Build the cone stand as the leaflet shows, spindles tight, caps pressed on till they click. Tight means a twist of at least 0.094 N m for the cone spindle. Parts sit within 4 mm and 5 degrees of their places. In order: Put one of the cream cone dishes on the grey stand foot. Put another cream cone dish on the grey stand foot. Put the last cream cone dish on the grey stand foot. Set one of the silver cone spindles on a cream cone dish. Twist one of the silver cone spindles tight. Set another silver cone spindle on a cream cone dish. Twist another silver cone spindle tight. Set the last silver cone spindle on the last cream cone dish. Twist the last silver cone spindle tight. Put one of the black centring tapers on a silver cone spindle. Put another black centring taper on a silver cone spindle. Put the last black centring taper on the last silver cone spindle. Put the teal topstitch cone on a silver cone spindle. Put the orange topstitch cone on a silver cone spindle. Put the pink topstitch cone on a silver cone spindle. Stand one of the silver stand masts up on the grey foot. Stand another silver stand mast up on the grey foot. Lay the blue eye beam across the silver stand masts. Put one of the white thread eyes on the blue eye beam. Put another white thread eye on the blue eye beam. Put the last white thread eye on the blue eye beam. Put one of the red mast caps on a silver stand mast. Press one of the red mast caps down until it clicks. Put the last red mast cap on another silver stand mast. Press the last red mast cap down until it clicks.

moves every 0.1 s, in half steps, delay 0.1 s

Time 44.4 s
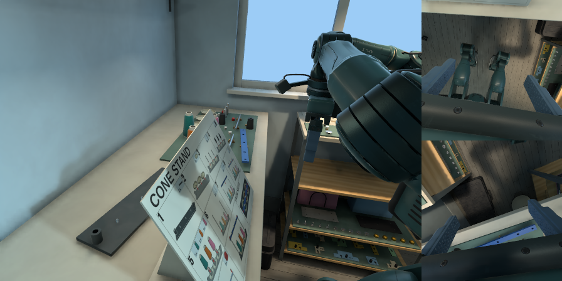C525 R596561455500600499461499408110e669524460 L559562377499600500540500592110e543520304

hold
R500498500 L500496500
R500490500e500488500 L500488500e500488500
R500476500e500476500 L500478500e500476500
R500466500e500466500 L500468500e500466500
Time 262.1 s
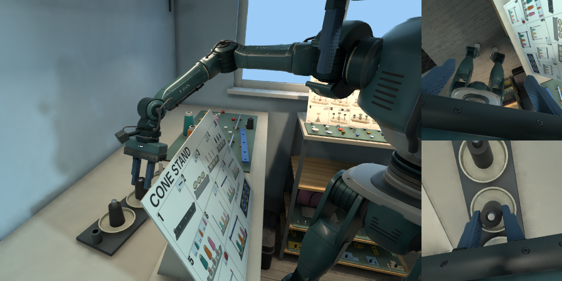C525 R452603393485594469408499540031e512520454 L545512321500600499444500583110e598470269

hold
R502504499
hold
hold
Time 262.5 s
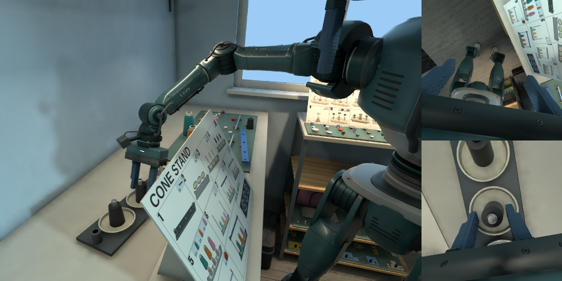C525 R452605392485594468408499540043e512521453 L545512321500600499444500583110e598470269

hold
R498482501
R498462501
R500446500
R500442500
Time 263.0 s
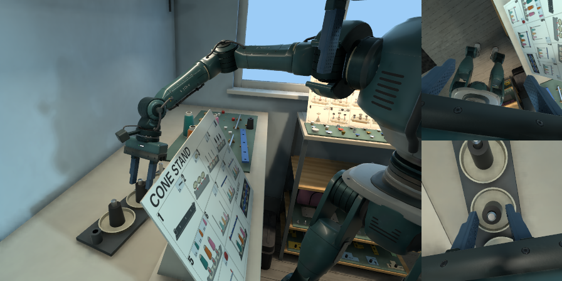C525 R452600393485594468408499540043e512520454 L545512321500600499444500583110e598470269

R500450500
R500464500
R500482500
hold
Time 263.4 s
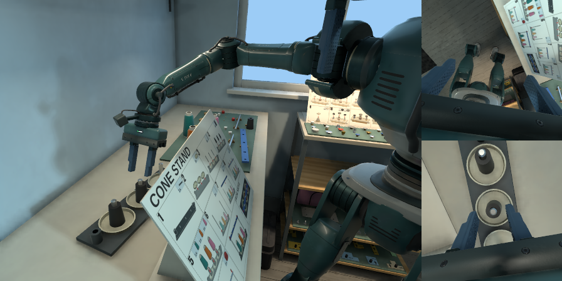C525 R452591393485593468408499540043e514518457 L545512321500600499444500583110e598470269

R500500500
hold
B500500499
B502502489
B504505472
B506507457
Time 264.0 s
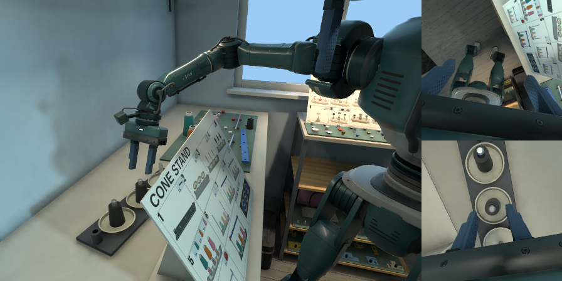C525 R452590395484593468409499542043e515518458 L544512322500600499445500584110e596470269

B507507455
B506506465
B503503484
hold
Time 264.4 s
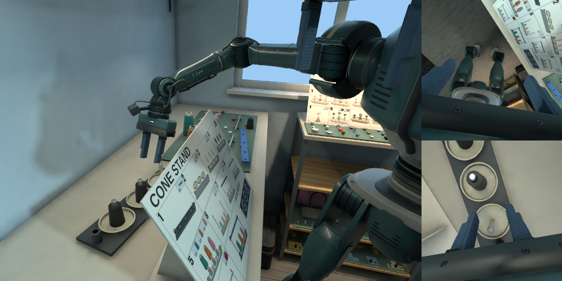C525 R456591411481593470415499552043e526518466 L538512327500600499455500589110e584470268

hold
hold
hold
hold
R519500515501500499508
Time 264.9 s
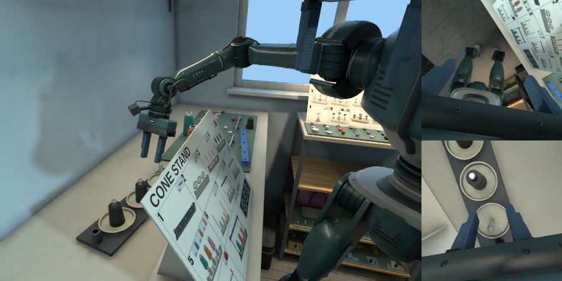C525 R456590410481593470414499552043e526518466 L538512327500600500455500589110e584470268

R541500532
R565502551504500498500
R579502561506500497500
R587502568507500495500
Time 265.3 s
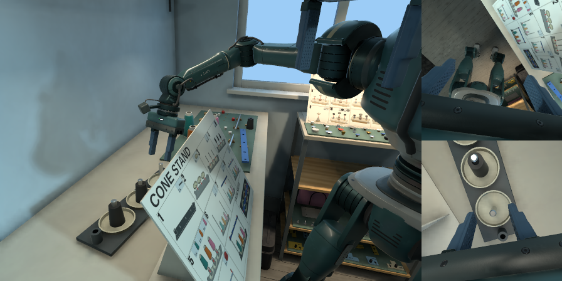C525 R461591415481594471415499552051e533518472 L538512327500600500455500589110e584470268

R590502571507498495500
R588502572507498495500
R587504577505500494500e592496535
R583502578505500494500e593498531
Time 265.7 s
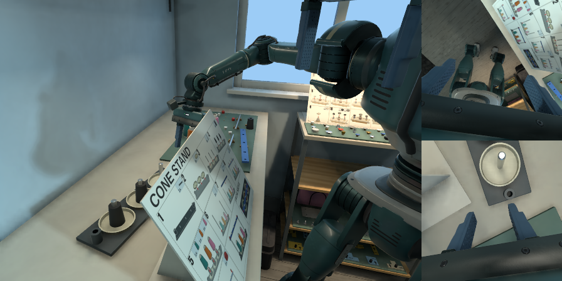C525 R482591431484596476414499551051e552516482 L538512327500600500455500589110e584470268

R582502580507500495500e595496524
R579502580507498495500e593492514
R579504586505498494500e588490507
R576504588505500494500e585488502
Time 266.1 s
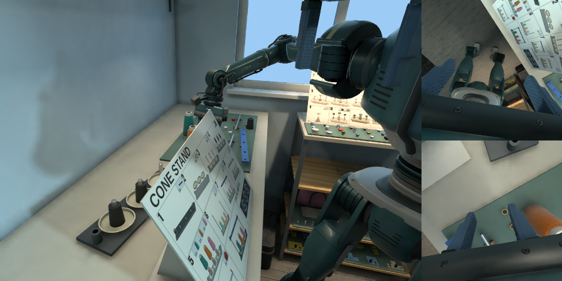C525 R500592448487597480414499551051e572515487 L538511327500600500455500589110e584470268

R572502587507500495500e583488498
R571502589508500494500e576486494
R568502592507500495500e566488490
R565502595507500495500e559488489
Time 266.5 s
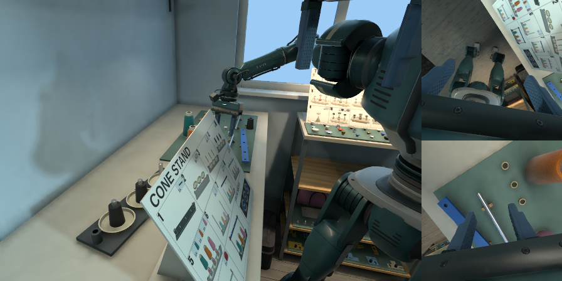C525 R516592467490598485414499551051e590513487 L538512327500600500455500589110e584469268

R562502595507498495500e552492488
R558504596507498495500e536494490
R557502598505500494500e534500490
R556500599507500495500
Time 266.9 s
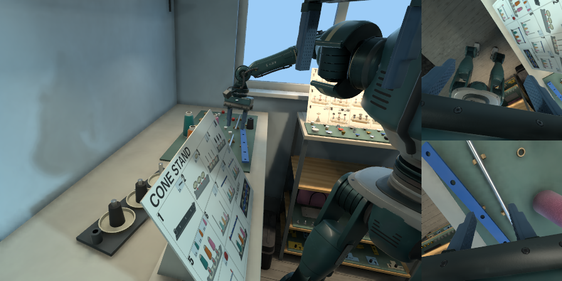C525 R528593485493599489413499550051e602511484 L538512327500600500455500589110e584470268

R554502601507500495500
R550502602507500495500
R549502604507500495500e499510501
R544500603507500495500e490514505
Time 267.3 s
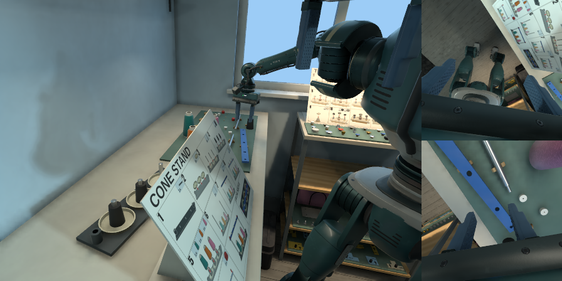C525 R540594509496600494413500550051e606511483 L538512327500600500455500589110e584470268

R542502603507500495500e483518506
R540502601507500495500
R537504593507498495500
R524512565
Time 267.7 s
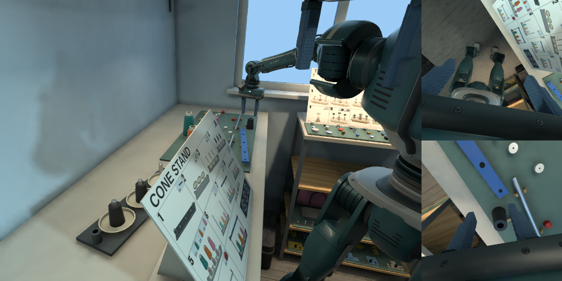C525 R550594531499600498413500550051e602514484 L538512327499600500455500589110e584469268

R513520536
R505516515
hold
hold
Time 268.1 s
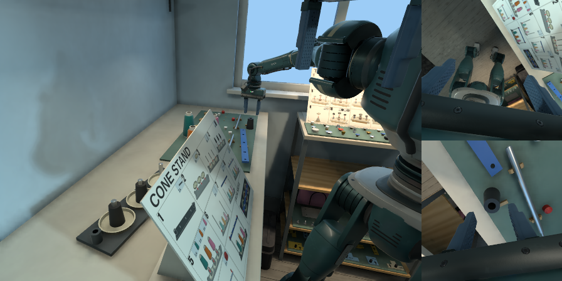C525 R554597541500600499413500549051e598518485 L538512327500600500455500589110e584470268

hold
R497514500
R496528499
R497538497
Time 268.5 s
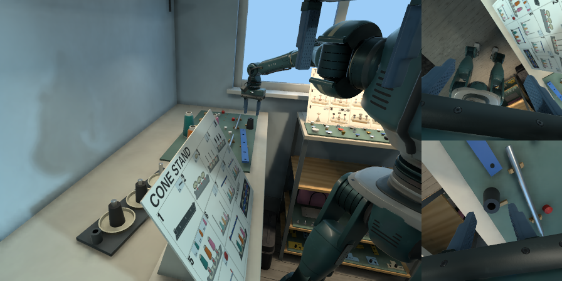C525 R554598541500600500413500549051e598518486 L538512327500600500455500589110e584470268

R499542499
R500536500
R500528500
hold
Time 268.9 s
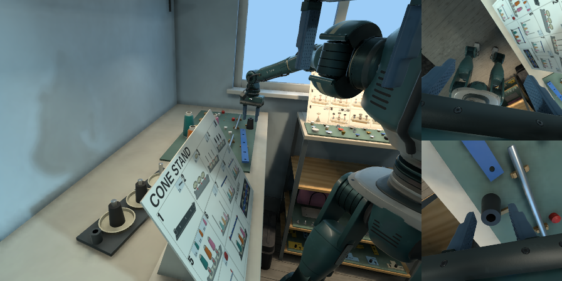C525 R553607541500600500413500549051e595523486 L538512327500600500455500589110e584470268

R500504500
R500500500
R500500500500500500474
hold
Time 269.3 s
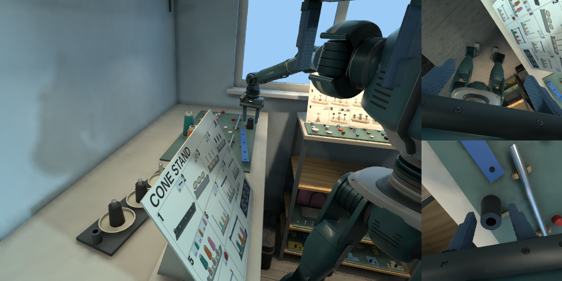C525 R553609541500600500413500549051e595524486 L538512327500600500455500589110e584470268

hold
hold
hold
hold
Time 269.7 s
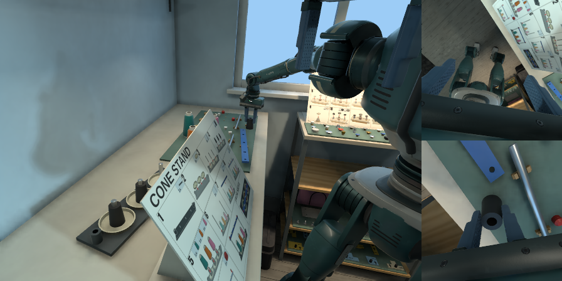C525 R553609541500600500413500549031e595524486 L538512327500600500455500589110e584470268

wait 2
R497478497
R492454490e518478498
R479446467e525464496
R461452442e521456498
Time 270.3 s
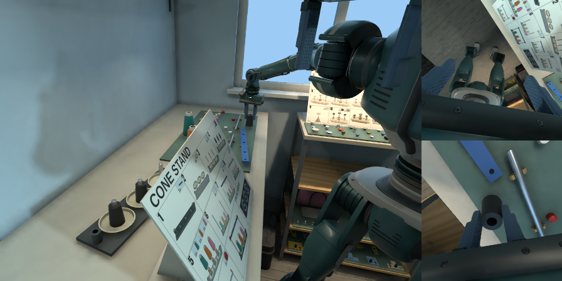C525 R552602539500600500413500549031e597521486 L538512327500600499455500589110e584470268

R444464425e511464497
R437476418
R434482412
R434482412500500500500
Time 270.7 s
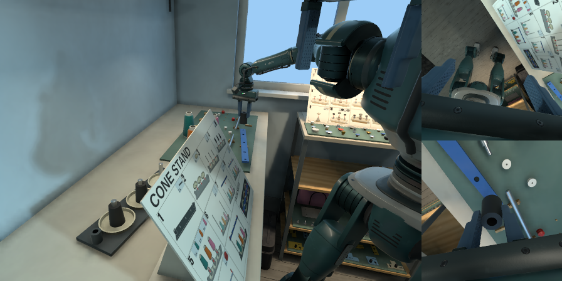C525 R540595523500600500413500549031e599513485 L538512327500600499455500589110e584470268

R436482412e480486504
R436482412e478490504
R435482414499500501500e468494506
R435482414e462496506
